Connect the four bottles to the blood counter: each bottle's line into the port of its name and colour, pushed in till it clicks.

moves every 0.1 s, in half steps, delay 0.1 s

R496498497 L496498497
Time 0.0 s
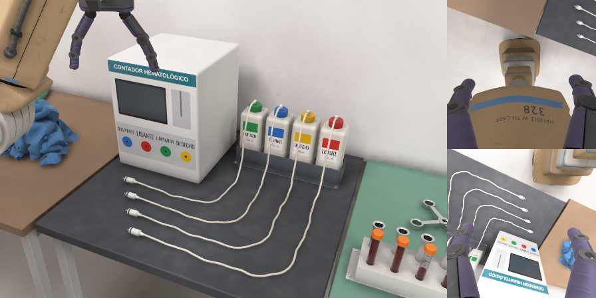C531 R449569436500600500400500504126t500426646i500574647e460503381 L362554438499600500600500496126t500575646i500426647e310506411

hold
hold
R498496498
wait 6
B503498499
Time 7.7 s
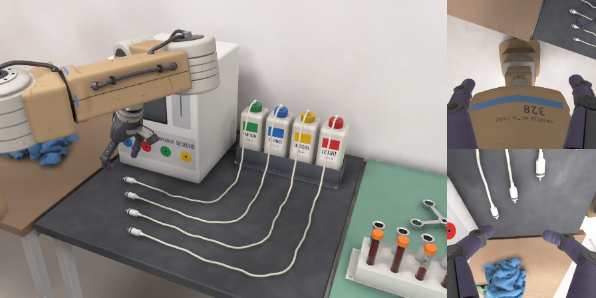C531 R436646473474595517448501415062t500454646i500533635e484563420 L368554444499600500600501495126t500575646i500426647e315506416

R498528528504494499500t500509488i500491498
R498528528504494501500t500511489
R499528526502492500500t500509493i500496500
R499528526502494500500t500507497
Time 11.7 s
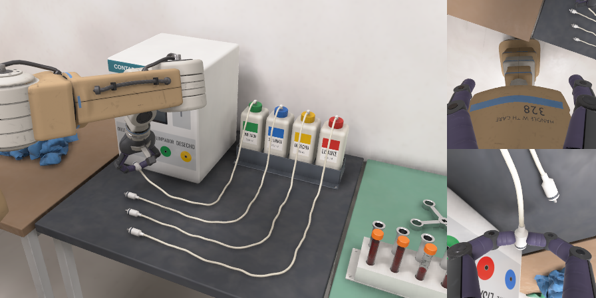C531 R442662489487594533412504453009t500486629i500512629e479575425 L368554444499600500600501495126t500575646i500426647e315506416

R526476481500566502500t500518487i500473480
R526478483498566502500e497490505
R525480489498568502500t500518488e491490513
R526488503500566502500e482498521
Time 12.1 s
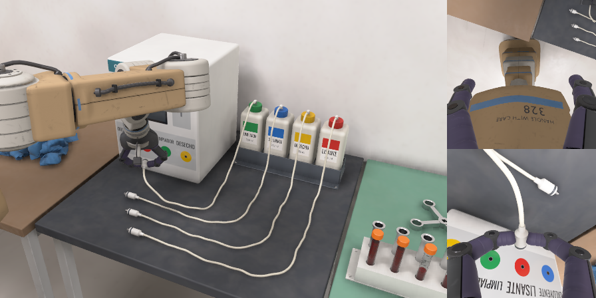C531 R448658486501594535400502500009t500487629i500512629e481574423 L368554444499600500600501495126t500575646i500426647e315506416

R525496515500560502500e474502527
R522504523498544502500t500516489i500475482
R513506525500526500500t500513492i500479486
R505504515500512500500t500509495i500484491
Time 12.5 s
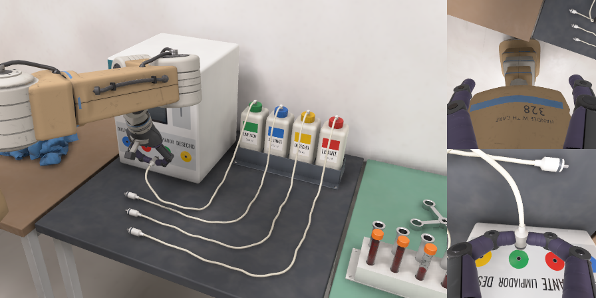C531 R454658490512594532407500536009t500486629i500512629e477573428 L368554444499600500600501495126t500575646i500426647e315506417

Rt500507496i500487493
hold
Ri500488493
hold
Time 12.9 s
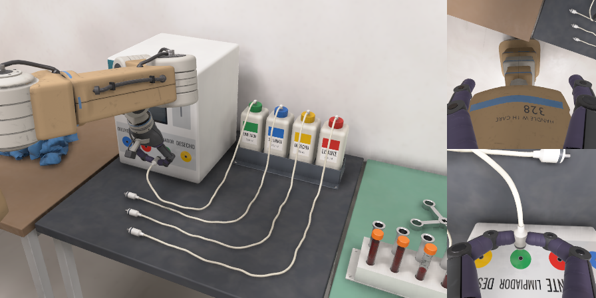C531 R455659491513594531408500539010t500485630i500512629e475574429 L368554444499600500600501495126t500575646i500426647e315506416

R498496500
R502496509
R504494519
R505494524
R506496522
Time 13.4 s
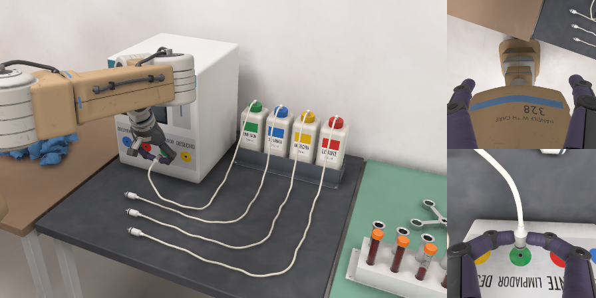C531 R456658494513594531408500539010t500485630i500512629e474574430 L368554444499600500600501495126t500575646i500426647e315506416

R505496515
R504496511
R502496509
R502496509
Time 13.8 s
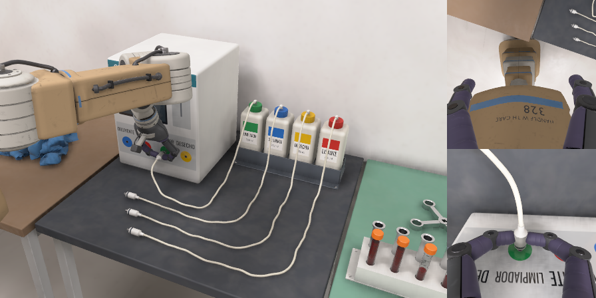C531 R457658498513594531408500539010t500485630i500512629e472574432 L368554444499600500600501495126t500575646i500426647e315506416

R502494509
R504494511t500511494i500485491
R503494513502500498500t500513493i500482489
R505494515t500514491i500479486
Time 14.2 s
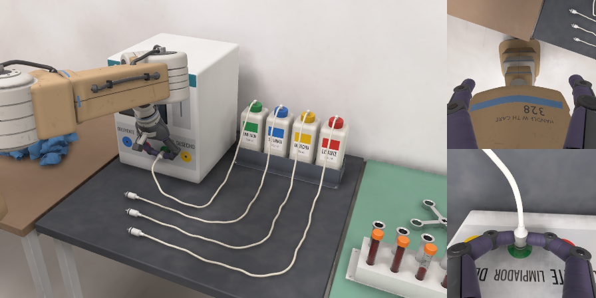C531 R458658499513594531408500539010t500486629i500512629e471574433 L367554443500600500600500495126t500575646i500426647e315506417

R505494515t500516490i500477484
R505494515t500517489i500475481
Rt500518488i500474480
R500492508t500518489
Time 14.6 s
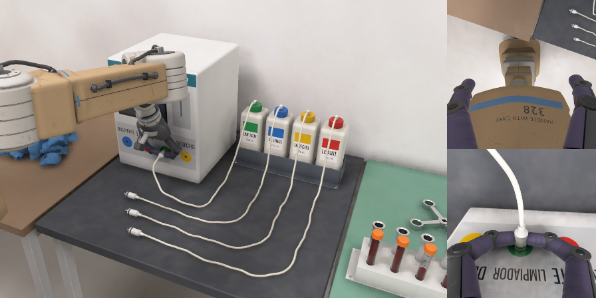C531 R458659500514594531408501539009t500486629i500512629e470574433 L367554444500600500600500495126t500575646i500426647e315506417

R498492500t500518488
R495492493
hold
hold
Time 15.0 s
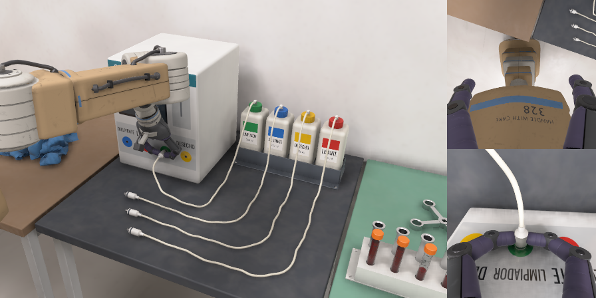C531 R458658500514594532408500539009t500486629i500512629e471574433 L368554444499600500600501495126t500575646i500426647e315506417

Rt500516489i500476483
R496494497t500508495i500487493
R496494499t500499500i500499500
R498494500t500498500i500502500
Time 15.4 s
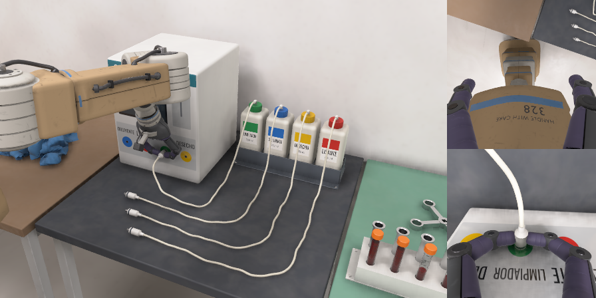C531 R458658500514594532408500539010t500486629i500512629e471574433 L368554444499600500600501495126t500575646i500426647e315506416

R498492498t500500499i500501500
R497484493500498500500t500499499i500502499
R493472486500492500500t500496499i500505499
R487464475498474500500t500494500i500506500
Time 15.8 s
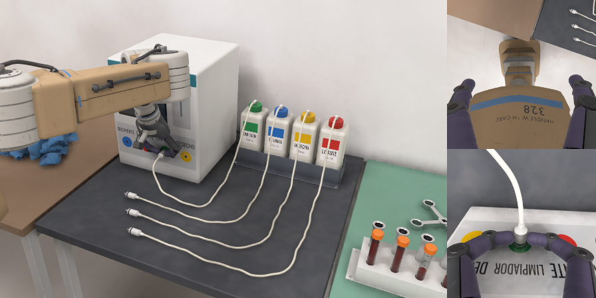C531 R458656499513594532408500538014t500483629i500514629e472573432 L368554444499600500600500495126t500575646i500426647e315506416

R482462468498458500500t500496501i500506501
R479472463500444500500
R477484465500436500500i500502501
R476494467500434500500i500501501e526490473
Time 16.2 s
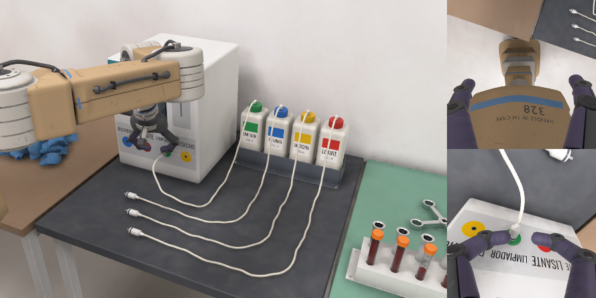C531 R454650493503594535400501506025t500478630i500520630e479570427 L368554444500600500600500495126t500575646i500426647e315506416

R476502467498432500500
R476510467498432502500
R476518467500434502500
R475530464500432502500
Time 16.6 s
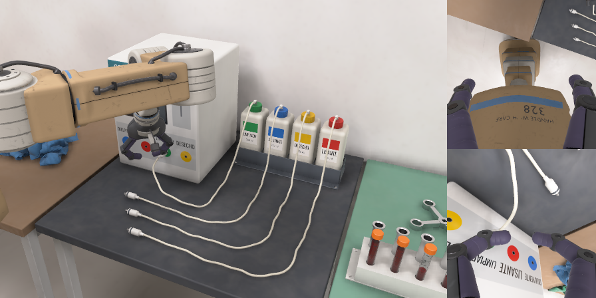C531 R449652487486594531409501458026t500479630i500521630e484569421 L367554444500600500600500495126t500575646i500426647e315506417

R475538464500434500500
R475548464500434500500
R474550468500436500500
R479544471500446500500
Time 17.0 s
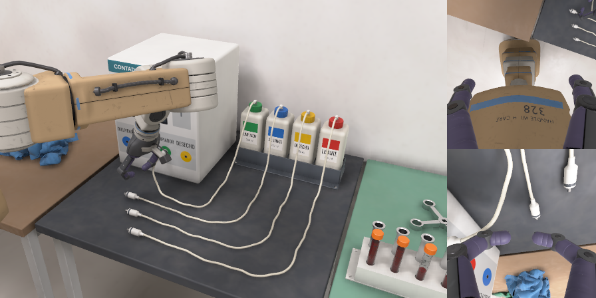C531 R443661479473594521439500421026t500479630i500521630e484572420 L368554444500600500600500495126t500575646i500426647e315506417

R484530480500462500500
R490514488500478500500
hold
hold
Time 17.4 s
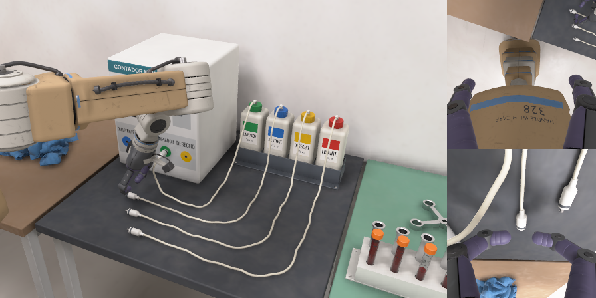C531 R440667476469594513461500408026t500479630i500521630e482575422 L368554444500600500600500495126t500575646i500426647e315506417

hold
R498498498
R498500498
R496510499
R496524501
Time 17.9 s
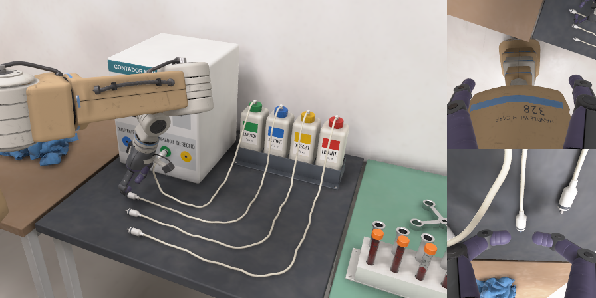C531 R441668476469594514460500408026t500479630i500521630e482575422 L368554444499600500600501495126t500575646i500426647e315506417

R493536503
R491538502t500505500i500495500
R492532500
R494520499i500495500
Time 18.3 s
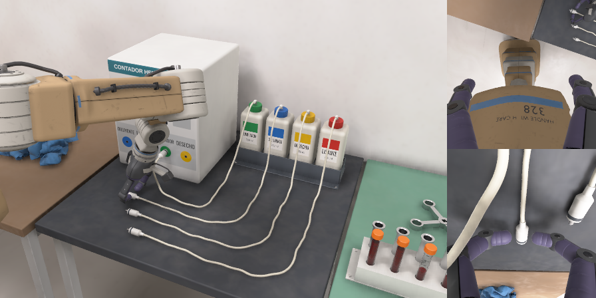C531 R439676477469594513460500408021t500481630i500519630e479579424 L368554444499600500600500495126t500575646i500426647e315506417

R496508499t500503500i500495500
Ri500496501
Rt500502501i500496501
Rt500501499i500495498
Rt500508494i500484490
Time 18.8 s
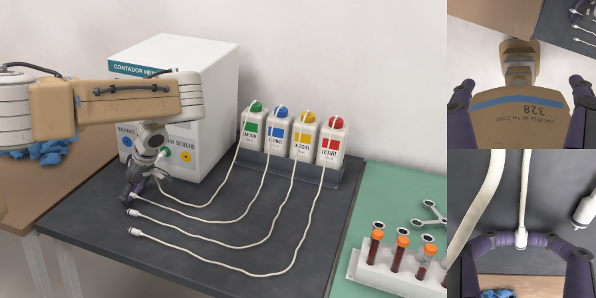C531 R439677477469594514460500408013t500485629i500514630e478581425 L367554444500600500600500495126t500575646i500426647e315506417

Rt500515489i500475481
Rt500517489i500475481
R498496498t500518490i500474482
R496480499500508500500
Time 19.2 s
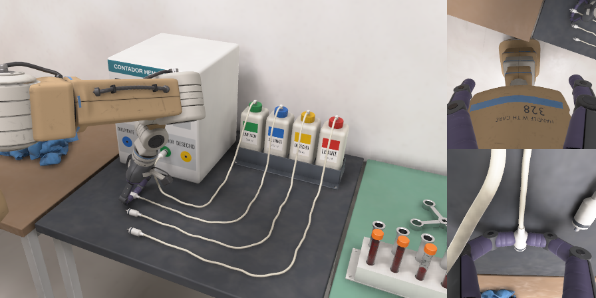C531 R439678477469594514460500408009t500486627i500512628e478581425 L368554444499600500600501495126t500575646i500426647e315506417

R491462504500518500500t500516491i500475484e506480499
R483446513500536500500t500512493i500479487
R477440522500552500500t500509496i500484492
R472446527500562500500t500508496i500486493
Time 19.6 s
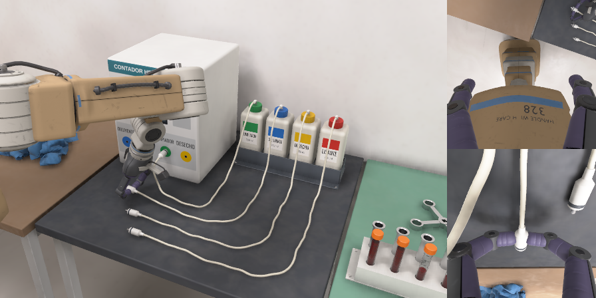C531 R438672478471594518448500414009t500486628i500512629e480578424 L368554444499600500600501495126t500575646i500426647e315506417

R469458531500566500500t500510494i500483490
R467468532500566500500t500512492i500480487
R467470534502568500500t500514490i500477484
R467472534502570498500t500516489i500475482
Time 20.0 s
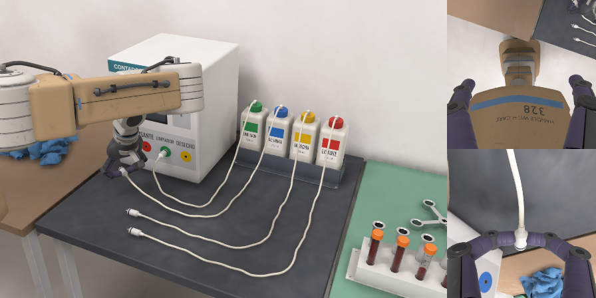C531 R432663485482594528415500447009t500486629i500512630e477576427 L367554444499600500600501495126t500575646i500426647e315506417

R469474534500570498500t500517488i500473479e441496549
R470478537500568500500e432492552
R474480540500568500500i500473480
R481488545500566500500
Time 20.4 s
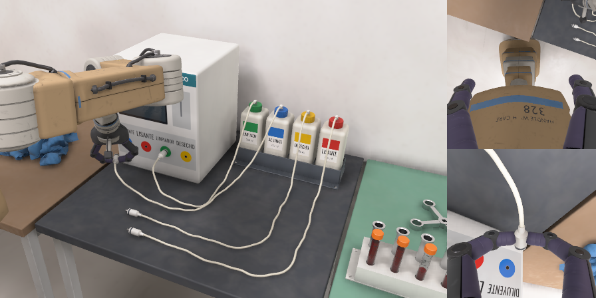C531 R426658493498594534400500493009t500486628i500512629e466576436 L367554444499600500600501495126t500575646i500426647e315506417

R490494549500560498500
R501502543500544498500
R508506532500526498500
R507506516502512500500
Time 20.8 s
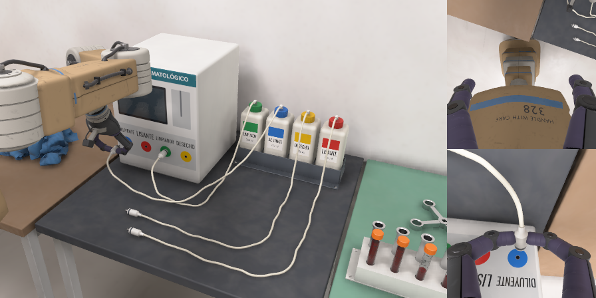C531 R425658503512594532406500534009t500486628i500512629e451576444 L367554444499600500600501495126t500575646i500426647e315506417

hold
R498496498t500514491i500477484
Rt500511494i500482488
Rt500507497i500487493
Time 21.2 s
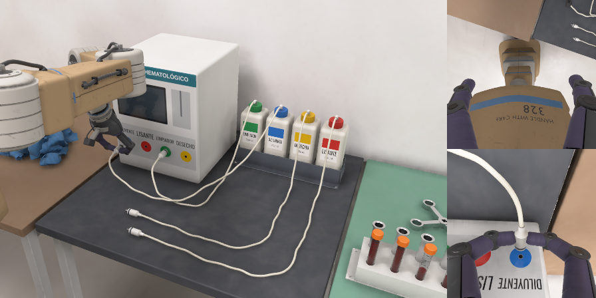C531 R426659505513594532408500539009t500486628i500512629e449577444 L368554444499600500600501495126t500575646i500426647e315506416

R498496500
R502496511
R506496520
R507494518
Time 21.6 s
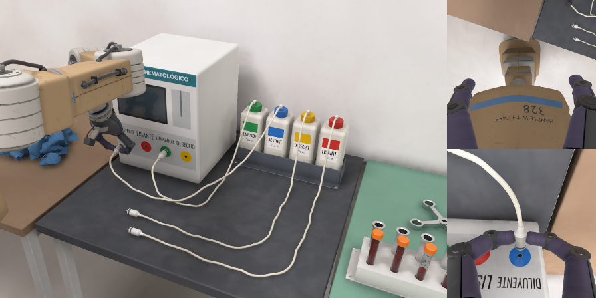C531 R426659507513594532408500539010t500485630i500512630e448577445 L368554444499600500600501495126t500575646i500426647e315506416

R503494513
R502496509
R503496507
R502496509
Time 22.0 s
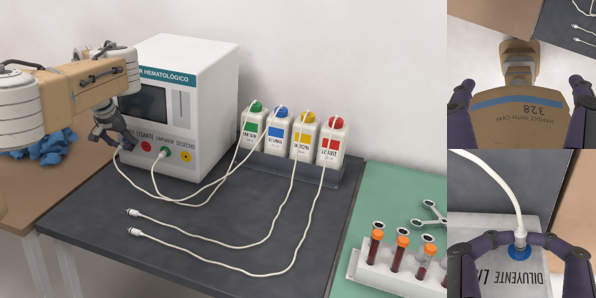C531 R428659510513594532408500539010t500485630i500512630e446576445 L368554444499600500600501495126t500575646i500426647e315506416

R504494511t500510494i500484491
R504494511t500512492i500482488
R505494513t500514491i500479486
R505494515t500516490i500477484
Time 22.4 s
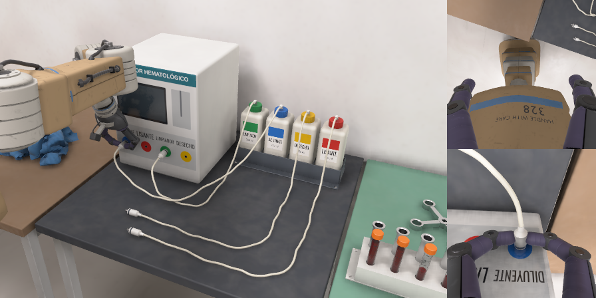C531 R428658511513594531408500539009t500486629i500512629e444576446 L367554443500600500600500495126t500575646i500426647e315506417

R505494515t500517489i500475482
Rt500518488i500473480
R503494507
R498494500
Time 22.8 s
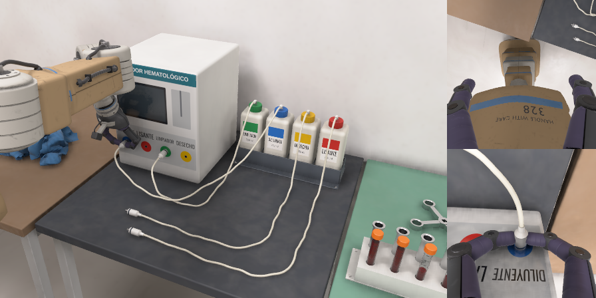C531 R429659513513594531408500539009t500486628i500512629e443576446 L367554443500600500600500495126t500575646i500426647e315506417

R496494491
hold
hold
R495494493t500516490i500475482
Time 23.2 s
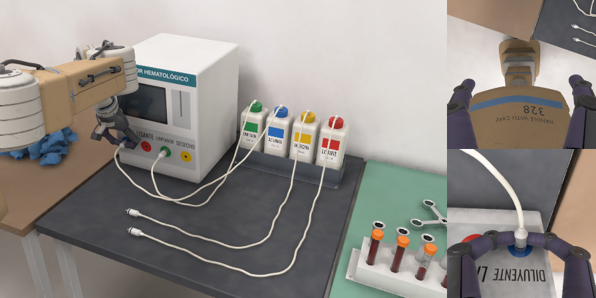C531 R429659512513594532408500539009t500486629i500512629e445576446 L368554444499600500600501495126t500575646i500426647e315506417

Rt500513492i500479486
Rt500511493i500482489
R497496495t500504498i500493497
R498496498t500499500i500501500
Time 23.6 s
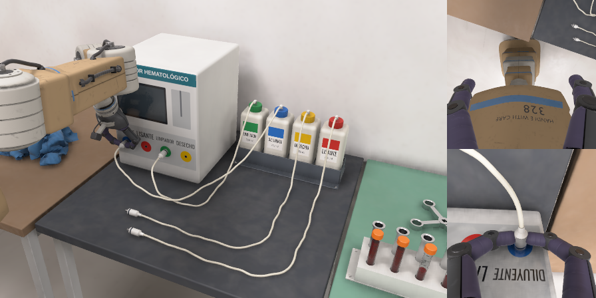C531 R428658512513594532408500539009t500486629i500512629e445576446 L368554444499600500600501495126t500575646i500426647e315506416

Rt500497500i500503500
R498494498t500500499i500500499
R497482493500496498500t500499499i500501499
R495470485500492498500t500494500i500506500
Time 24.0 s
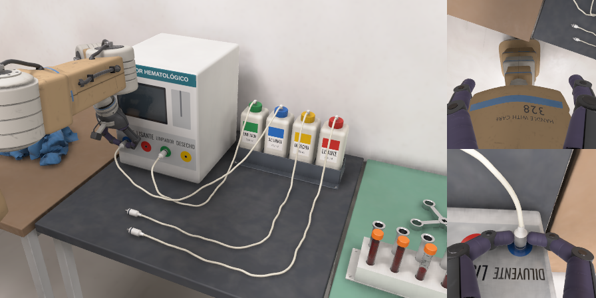C531 R428658512513594532408500539014t500483629i500514630e444576446 L367554444500600500600500495126t500575646i500426647e315506416

R499464467500480500500t500494501i500507501
R506466452498464500500t500496501
R515474436498448500500
R521484425498438502500e601488447
